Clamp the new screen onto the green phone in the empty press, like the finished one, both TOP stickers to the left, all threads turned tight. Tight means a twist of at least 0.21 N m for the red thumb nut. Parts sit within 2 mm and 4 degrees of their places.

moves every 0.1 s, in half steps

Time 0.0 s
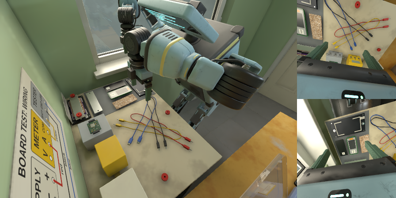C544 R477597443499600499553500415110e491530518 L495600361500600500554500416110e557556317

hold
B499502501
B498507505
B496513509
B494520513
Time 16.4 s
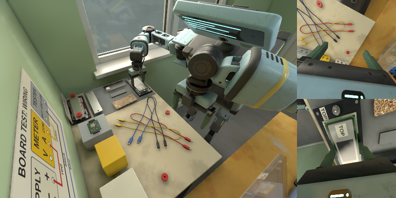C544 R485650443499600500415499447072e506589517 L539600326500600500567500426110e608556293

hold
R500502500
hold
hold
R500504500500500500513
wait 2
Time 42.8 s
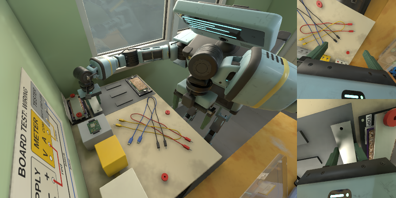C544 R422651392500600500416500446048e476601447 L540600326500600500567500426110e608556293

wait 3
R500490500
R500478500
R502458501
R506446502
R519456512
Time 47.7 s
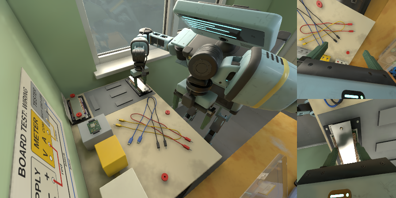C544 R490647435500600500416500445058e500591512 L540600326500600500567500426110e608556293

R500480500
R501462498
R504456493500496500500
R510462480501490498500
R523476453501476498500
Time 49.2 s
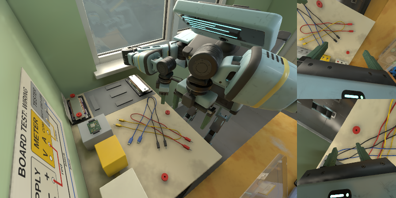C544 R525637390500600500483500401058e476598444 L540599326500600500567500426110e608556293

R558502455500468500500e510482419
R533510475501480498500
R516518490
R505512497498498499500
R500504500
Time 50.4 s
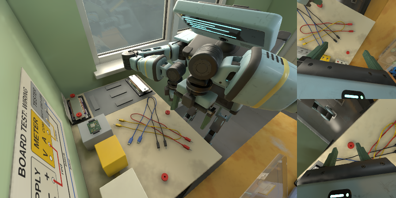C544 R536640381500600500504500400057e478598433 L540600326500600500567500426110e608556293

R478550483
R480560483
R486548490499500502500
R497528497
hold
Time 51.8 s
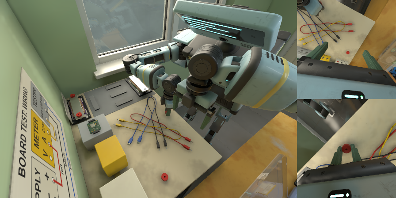C544 R531653378500600500505500400027e479605434 L540600326500600500567500426110e608556293

hold
hold
hold
R500490500
R500474500
R499448502
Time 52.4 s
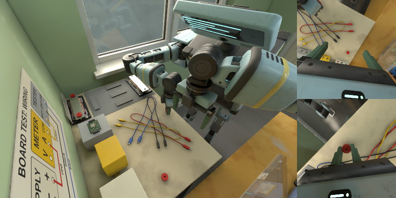C544 R531650378499600500505500400026e479604434 L540600326500600500567500426110e608556293

R494432505500498500500
R481440521500494500500e489458528
R464458541501492498500
R447478563501488498500
R436494579500486500500
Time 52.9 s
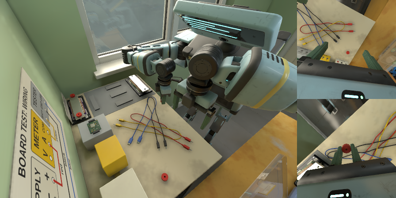C544 R524637386500600500512499401026e476596446 L540600326500600500567500426110e608556293

R430502585500484500500
R429500587502484501500
R430500591502484501500
R429500593500484500500
R431500594500482500500
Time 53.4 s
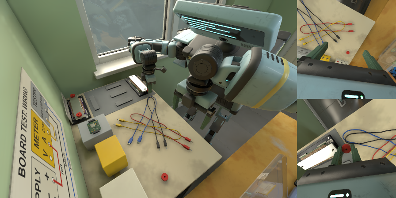C544 R504637410500600499526499403026e481595484 L540600326500600500567500426110e608556293

R433500596502482501500
R434500597499484502500
R438500598499484502500
R442500599500484500500
R443500597502484501500e574482573
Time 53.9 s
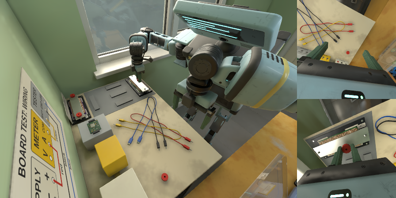C544 R486638440501600499542499409026e501590513 L540600326500600500567500426110e608556293

R445500596502484501500e570486559
R448498593500484500500e563490547
R454500580499484502500e552492535
R463502564501488503500e535494521
R479510540502492501500
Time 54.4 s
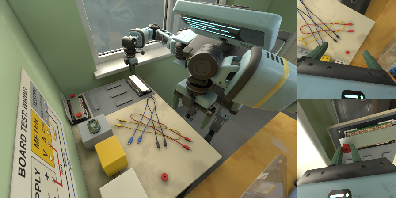C544 R474638461500600500553500415026e517587525 L540600326500600500567500426110e608556293

R490516518
R496514505
hold
hold
R501498498
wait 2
R500500500
hold
R500502500
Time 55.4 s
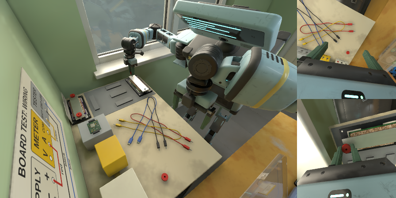C544 R473640463500600500554500416026e518587526 L540600326500600500567500426110e608556293

R501506498
R499512497
R499512497
R500510500
R500506500
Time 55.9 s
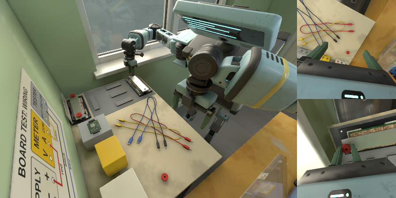C544 R473642462500600500554500416026e517587526 L540600326500600500567500426110e608556293

hold
hold
hold
R500504500
R500506500500508500500
R500504500500546500500
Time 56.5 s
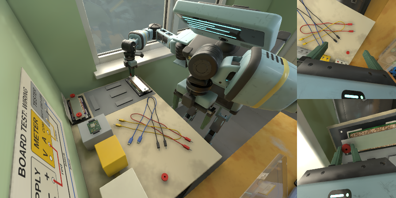C544 R473643462500600500552500415026e517587526 L540600326500600500567500426110e608556293

R501502498500590500500e501504503
R501502498500610500500
R501502498502612501500
R501502498502614501500
R501502498502614501500e501502503
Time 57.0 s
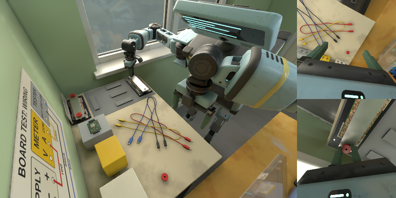C544 R473643462500600500460500408026e517586526 L540600326500600500567500426110e608556293

R501502498502614501500
R501502498502612501500
R501502498502612501500e498502499
R501502498502614501500
R501502498502614501500
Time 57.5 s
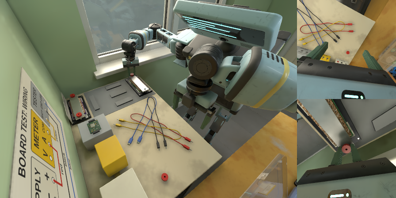C544 R473643463500600500402500479026e517586526 L540599326500600500567500426110e608556293

R499502497502614501500
R499502497502614501500e496506499
R499502497502614501500
R499502497502614501500
R499502497502614501500
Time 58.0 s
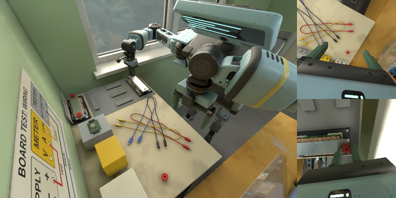C544 R473643462501600501443500582026e517586525 L540600326500600500567500426110e608556293

R499502497502614501500e498504499
R499502497502614501500
R499502497504614501500
R498502499504614501500
R498502499502612501500e500500500
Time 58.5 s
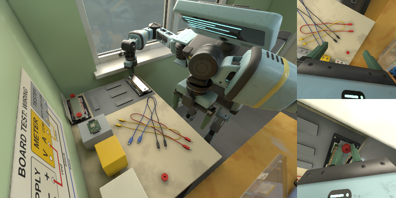C544 R473644462501600500544500590026e517585525 L540600326500600500567500426110e608556293

R498500499502614501500
R498500499502614501500
R498500499504614501500e499502502
R500500500504614501500
R500500500503606499500
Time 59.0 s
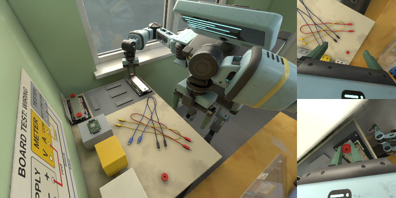C544 R473644462500600500600500505026e517586526 L540599326500600500567500426110e608556293

R500500500501566498500
hold
hold
hold
R500500500500500500510
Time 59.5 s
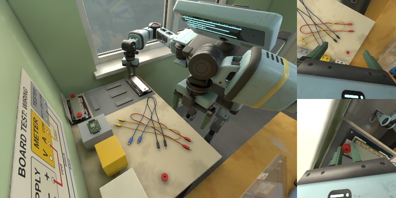C544 R473644462500600500597500476026e517585526 L540600326500600500567500426110e608556293

R500500500500500500509
hold
hold
R500500500501474498500
R500500500501426498500e496510499
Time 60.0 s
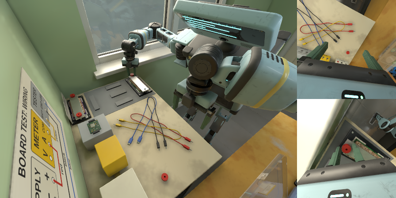C544 R473644462501600500600499491035e517585525 L540600326500600500567500426110e608556293

R500500500498394499500
R500500500498384499500
R502500501500382500500
R500500500498382499500e497504497
R500500500498382499500
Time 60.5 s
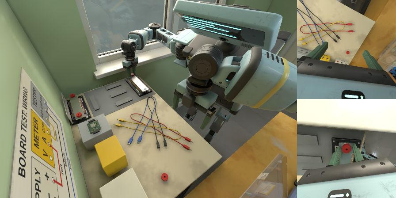C544 R473644462501600500555499584035e517586525 L540600326500600500567500426110e608556293

R500500500498382499500
R500500500500382500500e501502503
R500500500498382499500
R500500500498382499500
R500500500498382499500e500502500
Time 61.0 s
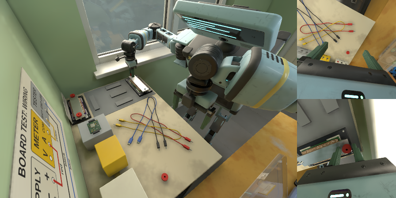C544 R473644462501600501449500586035e517586525 L540600326500600500567500426110e608556293

R500500500500382500500
R498500499500382500500
R500500500498382499500e499504497
R500500500498382499500
R499500502498382499500
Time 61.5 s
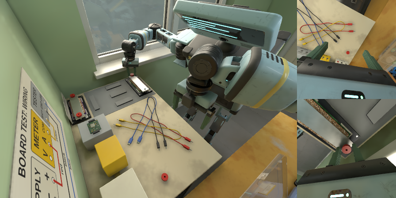C544 R473644462500600501400500493035e517586525 L540600326500600500567500426110e608556293

R500500500500382500500e500502500
R500500500500382500500
R500500500499382497500
R500500500499382497500e500502500
R500500500498382499500
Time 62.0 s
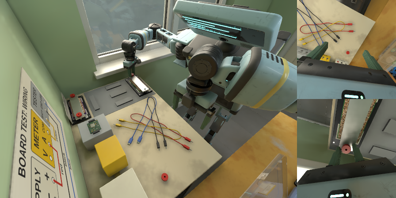C544 R473644462500600500462500408035e517586526 L540600326500600500568500426110e608556293

R500500500498382499500
R500500500500382500500e501504503
R500500500500382500500
R500500500498382499500
R500500500498410499500
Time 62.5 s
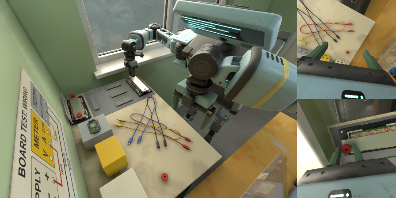C544 R473644462500600500557500418035e518587526 L540600326500600500567500426110e608556293

R500500500500456500500
hold
hold
R500500500500500500481
hold
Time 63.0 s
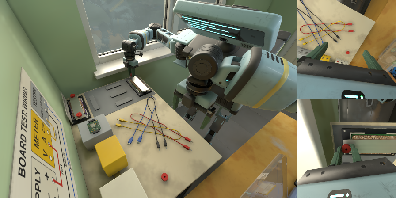C544 R473644462500600500572500430027e518586526 L540600326500600500567500426110e608556293

hold
hold
R501500498500508500500
R501500498500550500500e497506497
R500500500502594501500
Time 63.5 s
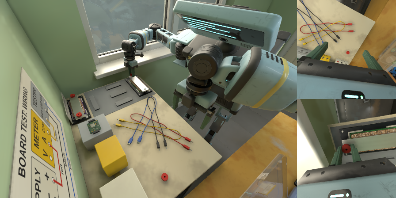C544 R473644462500600500560500420026e517587526 L540600326500600500567500426110e608556293

R500500500502614501500
R500500500502618501500e498504499
R501500498502618501500
R501500498502618501500
R501500498502618501500
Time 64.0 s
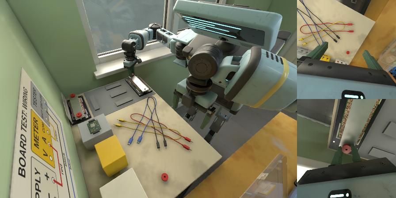C544 R473644462500600500447499415026e518587526 L540600326500600500567500426110e608556293

R501500498502618501500e497500497
R501500498503618499500
R501500498503618499500
R501500498502618501500e495502496
R501500498502616501500
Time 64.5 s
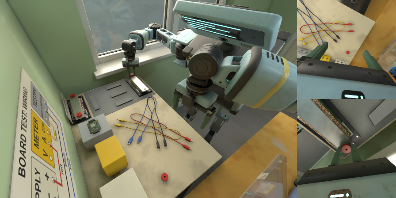C544 R473644463500600501400500498026e517586526 L540599326500600500567500426110e608556293

R501500498502618501500
R499500497502618501500e496504499
R499500497502618501500
R499500497502618501500
R499500497502618501500
